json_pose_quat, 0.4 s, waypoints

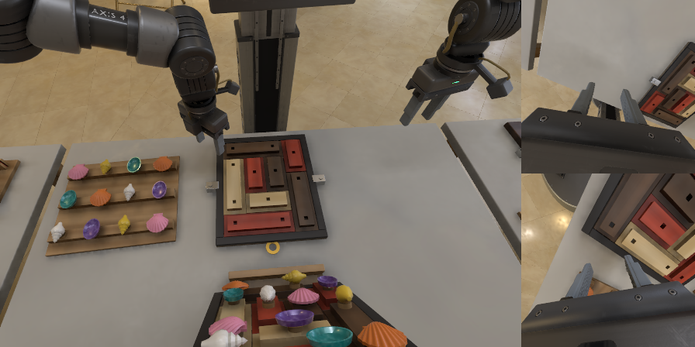R 345 -222 868, 0 0 -100, 72 69 0, 57. L 430 239 981, 0 0 -100, 17 -99 0, 47. Camera 790 -165 1393, -54 9 -84, 15 99 1
{"right": {"position": [0.345, -0.222, 0.868], "rotation": [0.000, 0.394, 0.919, 0.000], "gripper": 0.057}, "left": {"position": [0.430, 0.239, 0.981], "rotation": [0.001, 0.996, 0.086, 0.000], "gripper": 0.047}}

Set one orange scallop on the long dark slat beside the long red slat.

{"right": {"position": [0.346, -0.327, 0.866], "rotation": [0.001, 0.071, 0.998, 0.000]}, "left": {"position": [0.430, 0.240, 0.981]}}
